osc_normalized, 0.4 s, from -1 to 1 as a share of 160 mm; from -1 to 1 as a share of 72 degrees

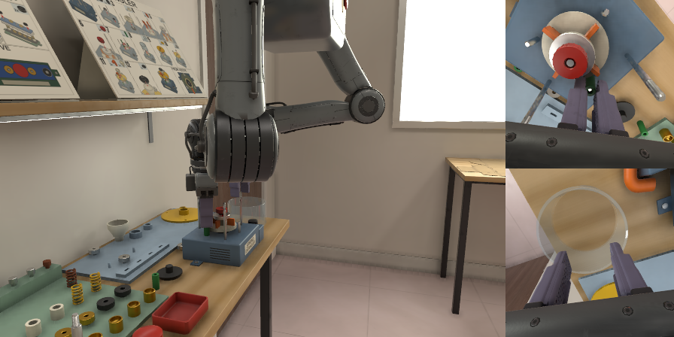R 213 -217 103, 0 0 -100, 17 98 0, 49. L 206 38 92, 2 1 -100, -49 87 0, 13. Base. Camera -174 819 383, 31 -93 -19, -95 -31 -1

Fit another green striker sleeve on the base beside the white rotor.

[0.014, 0.024, -0.003, 0.000, 0.000, 0.003, -0.04, 0.003, 0.003, 0.026, 0.000, 0.000, 0.000, 0.41, 0.000, 0.000, 0.000]
